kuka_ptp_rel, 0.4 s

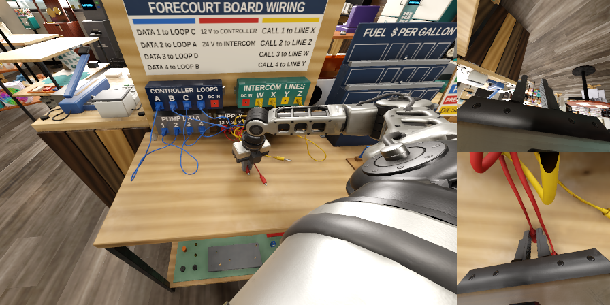R joints 37 77 -55 115 66 -75 -123, 374 -365 23, 13 -4 -99, -33 -94 0, 12. L joints 68 84 -55 129 68 -73 47, 445 329 242, 65 0 -76, 0 100 0, 27. Torso joints 444. Base. Head -40 43. Camera 104 -53 473, 56 -47 -68, -64 -77 0

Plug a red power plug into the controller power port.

R: PTP_REL {A1 4.23, A2 -3.27, A3 2.09, A4 -0.57, A5 3.50, A6 -8.54, A7 4.57}
R: GRIP(0.0)
